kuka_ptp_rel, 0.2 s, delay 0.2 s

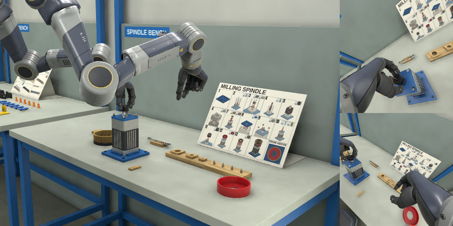R joints 78 41 -57 88 69 -83 -20, 465 -349 1151, -9 33 -94, 97 26 0, 9, tips 15 30 124, 15 65 126, 6 43 74, -10 40 66, -21 39 60. L joints 8 36 -67 81 -2 -82 69, 510 0 1054, 0 -1 -100, -98 -19 0, 36, tips 15 -21 124, 24 -72 125, 7 -72 126, -10 -40 65, -22 -40 59. Torso joints 843. Base. Camera -478 -1222 1382, 70 68 -22, 70 -71 1

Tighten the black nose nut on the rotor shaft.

R: PTP_REL {A1 0.04, A2 -0.09, A3 -0.05, A4 0.07, A5 -0.07, A6 0.03, A7 0.00}
R: GRIP(9.4)
L: PTP_REL {A1 -8.84, A2 5.05, A3 6.40, A4 -11.53, A5 2.92, A6 -8.17, A7 17.10}
L: GRIP(24.0)
L: SET_thumb({thumb_x 0.7, thumb_y 2.3, thumb_z 0.2})
L: SET_index({index_x 0.0, index_y 4.1, index_z 0.0})
L: SET_middle({middle_x 0.0, middle_y 2.6, middle_z 0.1})
